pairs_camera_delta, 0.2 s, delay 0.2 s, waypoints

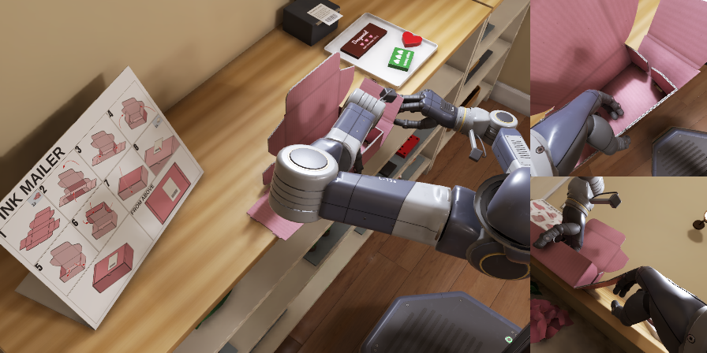R 318 -141 1370, -80 16 58, -53 -64 -56, 13, tips 17 38 120, 23 65 123, 6 67 122, -10 40 64, -21 39 58. L 187 -20 1281, 30 73 61, 62 33 -71, 38, tips 15 -17 124, 23 -70 124, 6 -70 124, -10 -41 64, -21 -39 59. Base. Camera 1816, 1 -62 -79

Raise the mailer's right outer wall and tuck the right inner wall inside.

R: position x=-17 y=-11 z=-19 rotation rx=-0.3 ry=-8.1 rz=-13.3 grip=+20 thumb thumb_x=-1 thumb_y=-15 thumb_z=+4 index index_x=+2 index_y=+10 index_z=+3 middle middle_x=+0 middle_y=+3 middle_z=+3 ring ring_x=+0 ring_y=+1 ring_z=+2 little little_x=+0 little_y=+0 little_z=+2 | L: position x=+3 y=+9 z=+4 rotation rx=-1.3 ry=+0.5 rz=-0.3 grip=+1 thumb thumb_x=+0 thumb_y=-2 thumb_z=+0 index index_x=+0 index_y=-3 index_z=+1 middle middle_x=+0 middle_y=-2 middle_z=+1 little little_x=+1 little_y=+0 little_z=-1 | base forward=+0 left=+0 turn_left=+0.0
